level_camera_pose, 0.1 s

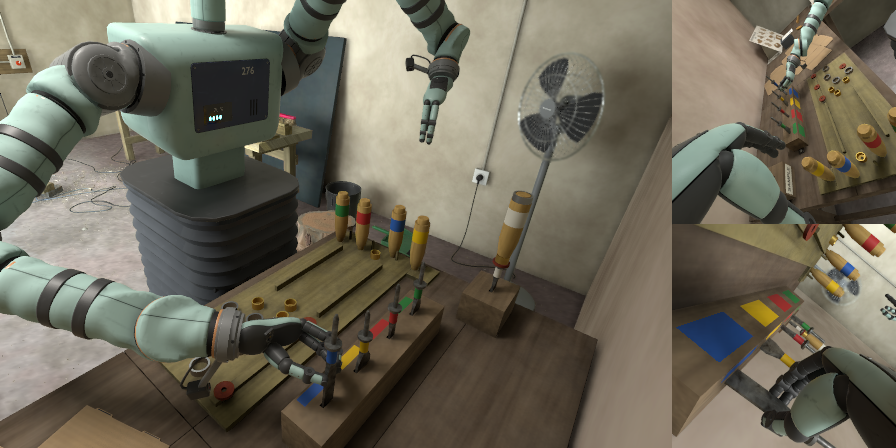R 8 386 325, 81 16 -56, 57 -1 82, 13, tips 12 25 104, 19 51 106, 6 51 105. L 208 213 816, 0 100 0, 25 0 97, 81, tips 13 10 103, 20 -89 104, 5 -89 105. Base. Camera 491, 2 48 88, 100 -5 0
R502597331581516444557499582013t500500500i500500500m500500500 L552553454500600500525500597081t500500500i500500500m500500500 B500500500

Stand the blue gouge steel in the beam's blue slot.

R502598331580517442559497581000t502517495i499491497m499493497
